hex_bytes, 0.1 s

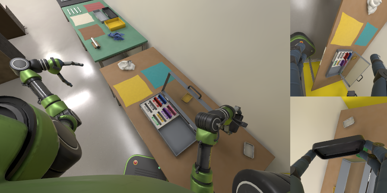R 453 581 211, 73 69 -3, -50 50 -71, 91, tips 0 -55 145, 12 57 146, -12 50 147. L -447 567 520, 50 84 21, 53 -49 69, 126, tips 0 75 145, 12 -74 147, -12 -74 147. Base. Camera 1774, 0 85 53, 100 0 0

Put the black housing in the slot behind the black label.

72581974486980B77D64B800800800800800800800800800800800800800800800000800800800800800800800800800800800800
